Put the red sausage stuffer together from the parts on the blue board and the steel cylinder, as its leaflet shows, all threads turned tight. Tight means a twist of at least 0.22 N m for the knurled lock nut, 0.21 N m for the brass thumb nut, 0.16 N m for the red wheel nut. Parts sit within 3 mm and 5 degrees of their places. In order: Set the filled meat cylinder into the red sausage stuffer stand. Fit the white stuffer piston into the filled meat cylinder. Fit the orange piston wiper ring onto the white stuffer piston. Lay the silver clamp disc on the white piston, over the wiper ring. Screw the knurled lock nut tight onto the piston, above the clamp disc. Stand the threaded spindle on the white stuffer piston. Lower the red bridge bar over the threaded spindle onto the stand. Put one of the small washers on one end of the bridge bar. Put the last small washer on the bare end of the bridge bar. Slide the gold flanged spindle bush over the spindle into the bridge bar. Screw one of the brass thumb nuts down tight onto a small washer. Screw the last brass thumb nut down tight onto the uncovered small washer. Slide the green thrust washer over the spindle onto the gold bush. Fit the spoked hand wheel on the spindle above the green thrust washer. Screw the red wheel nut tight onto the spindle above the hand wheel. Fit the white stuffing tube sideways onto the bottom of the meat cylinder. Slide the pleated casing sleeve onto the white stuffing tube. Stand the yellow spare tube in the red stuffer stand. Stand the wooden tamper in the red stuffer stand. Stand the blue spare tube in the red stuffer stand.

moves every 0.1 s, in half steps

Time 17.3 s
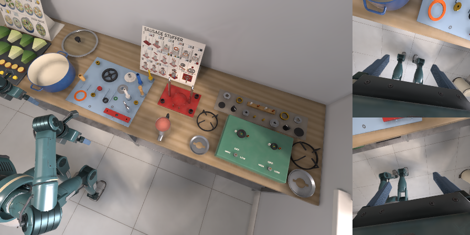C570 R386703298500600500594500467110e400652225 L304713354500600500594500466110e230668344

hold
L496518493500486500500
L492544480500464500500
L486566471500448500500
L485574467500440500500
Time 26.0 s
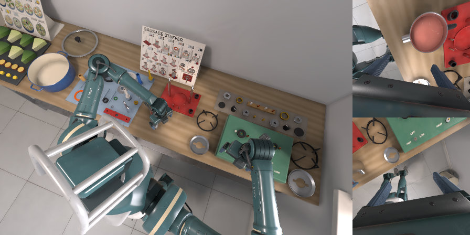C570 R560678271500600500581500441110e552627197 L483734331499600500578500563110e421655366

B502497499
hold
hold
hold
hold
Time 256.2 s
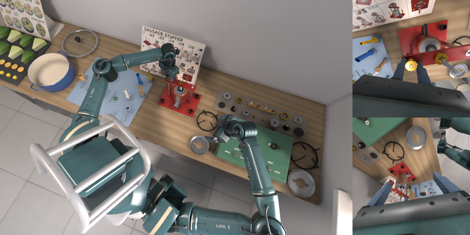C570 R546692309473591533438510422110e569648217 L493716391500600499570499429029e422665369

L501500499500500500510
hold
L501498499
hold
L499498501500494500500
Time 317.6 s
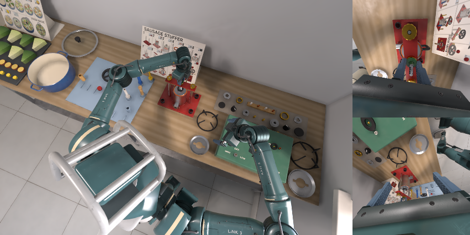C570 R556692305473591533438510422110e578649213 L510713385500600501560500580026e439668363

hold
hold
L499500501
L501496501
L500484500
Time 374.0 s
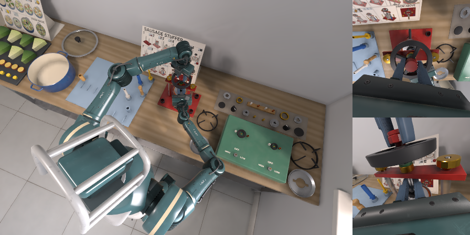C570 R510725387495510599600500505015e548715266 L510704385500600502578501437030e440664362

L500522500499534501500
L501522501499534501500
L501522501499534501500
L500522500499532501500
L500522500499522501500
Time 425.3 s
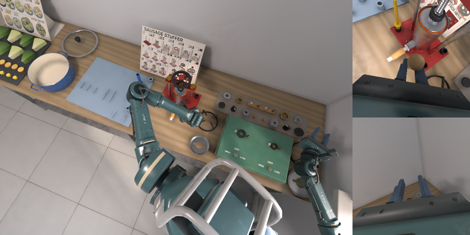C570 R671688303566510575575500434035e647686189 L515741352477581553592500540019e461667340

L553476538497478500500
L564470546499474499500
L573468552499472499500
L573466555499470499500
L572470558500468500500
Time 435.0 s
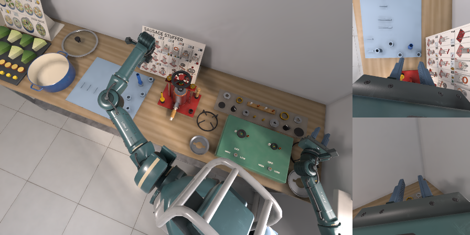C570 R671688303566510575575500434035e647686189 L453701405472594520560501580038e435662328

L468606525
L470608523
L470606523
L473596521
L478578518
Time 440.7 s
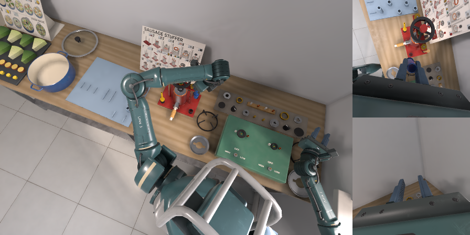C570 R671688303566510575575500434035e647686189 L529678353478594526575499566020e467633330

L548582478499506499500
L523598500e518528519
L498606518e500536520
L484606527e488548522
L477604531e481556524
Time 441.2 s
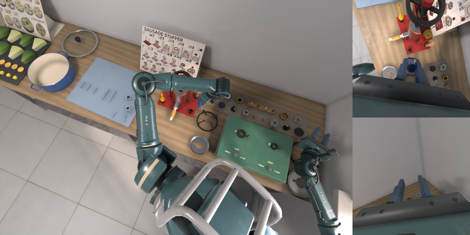C570 R671688303566510575575500434035e647686189 L535703353479594526577500564020e472641335

L475604532e483552519
L474600533
L474598531
L477590528
L480576525
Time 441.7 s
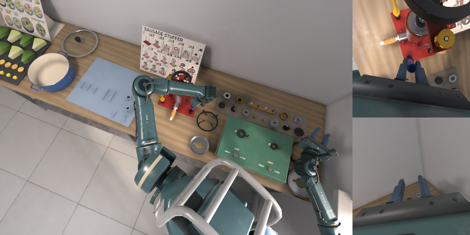C570 R671688303566510575575500434035e647686189 L528729361479594526577500564020e469654339

L488544514
hold
hold
L500498500
hold
hold
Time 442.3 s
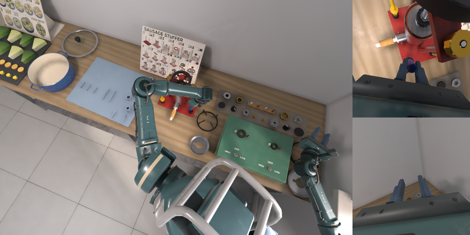C570 R671688303566510575575500434035e647686189 L526735363479594526577500564020e468657340

hold
L499498501
hold
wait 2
L510508490514500512500
L519516479528500523500
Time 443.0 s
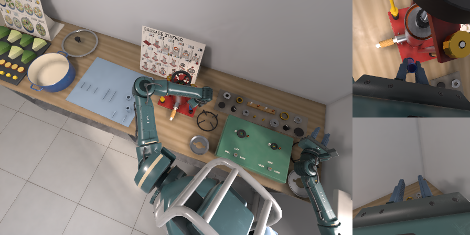C570 R670688304566510575575500434035e647686189 L527735362477593529577499564020e470657340

L523520472532500527500e592508506
L522518474529500525500e586520503
L514516483520502515500e557518501
L506514494
L500512500
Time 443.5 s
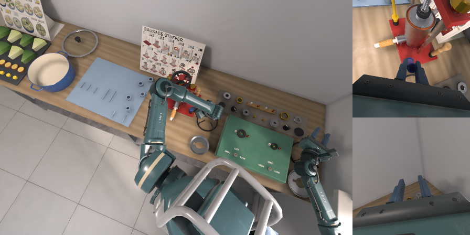C570 R671688303566510575575500434035e647686189 L531740357462579547577499563020e487659341

L499512501
hold
hold
hold
L500502500
L501500499
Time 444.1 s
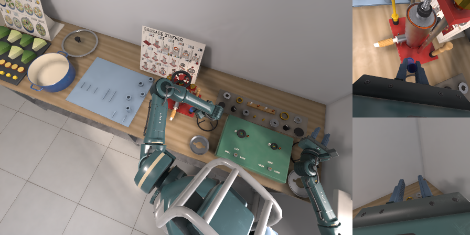C570 R671688303566510575575500434035e647686189 L531741357462579547577499563020e488660341

L504500496
L504502493
L504502493500500500500
L506502494
L503502497497500497500
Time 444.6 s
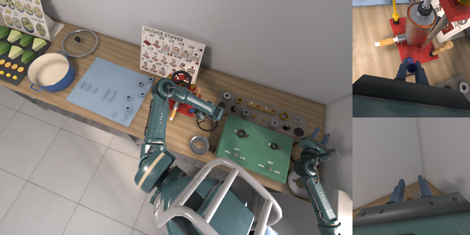C570 R671688304566510575575500434035e647686189 L532741356461579548577500564020e489660341

L500502500494500494500
L499504504489500491500
L496504507485500487500
L493502510483500486500
L493502510483500486500
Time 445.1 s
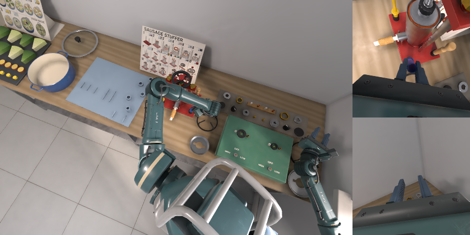C570 R671688304565510575575500434035e647686189 L530741358467586540577500564020e482660341

L491504511483500486500
L491504511483500486500
L491504514483500486500
L493504513485502487500
L494504508
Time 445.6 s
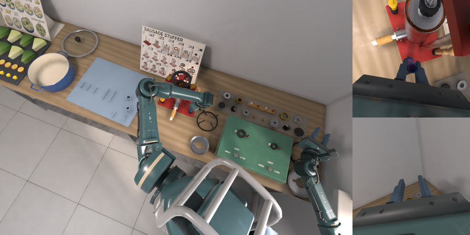C570 R671688303565510575575500434035e647686189 L527742361478594527577500563020e471662341

L497500503497500497500
L500500500
hold
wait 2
L500506500
L500512500
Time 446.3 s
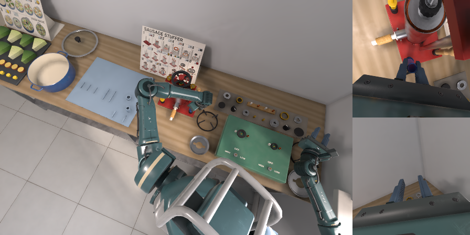C570 R671688303566510575575500434035e647686189 L527743361478594527577500564020e470662341

L500514500
L500512500
hold
hold
hold
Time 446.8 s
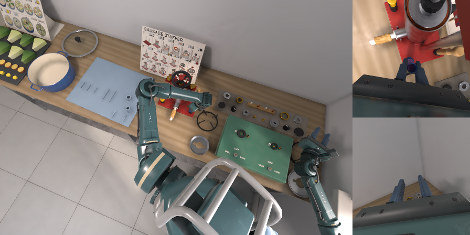C570 R671688303566510575575500434035e647686189 L527745361478594527577500564020e471663341

L501502501500500500518
hold
L500500500
hold
L501492499
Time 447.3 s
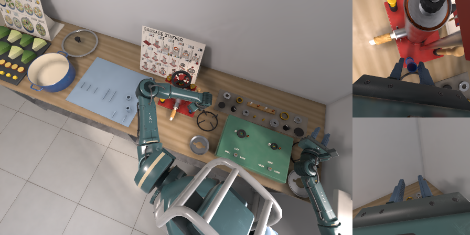C570 R671688303566510575575500434035e647686189 L527745361478594527577500564038e471663341

L506478494
L509462489
L512446483
L515434480
L517424478e504464493
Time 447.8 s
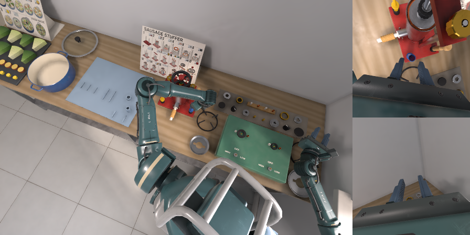C570 R671688304566510575575500434035e647686189 L531732358478594527577499564038e471659340

L517424478e509460492
L515432480
L510452487
L504478493
L501496499
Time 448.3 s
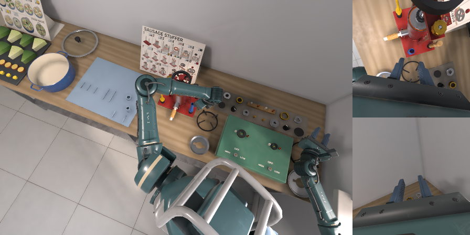C570 R671688303566510575575500434035e647686189 L533719354478594527577500564038e472652339

hold
hold
hold
hold
hold
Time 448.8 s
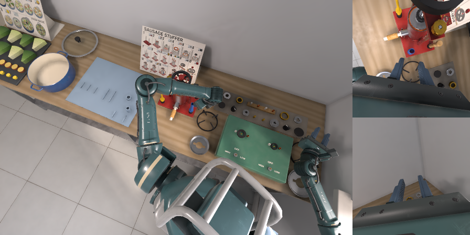C570 R671688303566510575575500434035e647686189 L533719354478594527577500564038e472652339

hold
hold
hold
hold
hold
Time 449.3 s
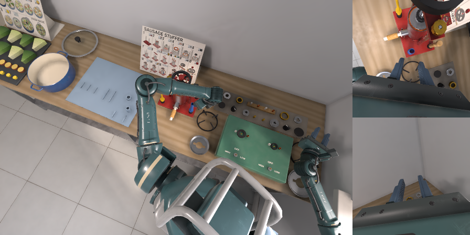C570 R671688303566510575575500434035e647686189 L533719354478594527577500564038e472652339

done
